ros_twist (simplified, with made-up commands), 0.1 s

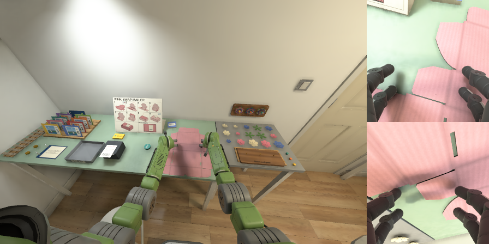R 707 -147 27, 45 -8 -89, 35 93 10, 79, tips 18 -47 147, 18 48 147, -18 48 147, -18 -48 147. L 711 157 29, 59 7 -81, 23 -97 8, 100, tips 18 58 147, 18 -58 147, -18 -57 147, -18 58 147. Base. Camera 120 5 785, 75 5 -66, 6 -100 0

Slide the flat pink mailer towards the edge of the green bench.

right_twist: {linear: {x: -0.155, y: 0.000, z: 0.002}, angular: {x: 0.00, y: 0.00, z: 0.00}}
right_gripper: {position: 0.082}
right_thumb: {thumb_x: -0.001, thumb_y: 0.002, thumb_z: -0.010}
right_index: {index_x: 0.000, index_y: 0.000, index_z: 0.000}
right_middle: {middle_x: 0.000, middle_y: 0.000, middle_z: 0.000}
right_ring: {ring_x: 0.000, ring_y: 0.000, ring_z: 0.000}
left_twist: {linear: {x: -0.158, y: 0.009, z: 0.001}, angular: {x: 0.00, y: 0.00, z: 0.00}}
left_gripper: {position: 0.100}
left_thumb: {thumb_x: 0.000, thumb_y: 0.000, thumb_z: 0.000}
left_index: {index_x: 0.000, index_y: 0.000, index_z: 0.000}
left_middle: {middle_x: 0.000, middle_y: 0.000, middle_z: 0.000}
left_ring: {ring_x: 0.000, ring_y: 0.000, ring_z: 0.000}
cmd_vel: {linear: {x: 0.000, y: 0.000}, angular: {z: 0.00}}
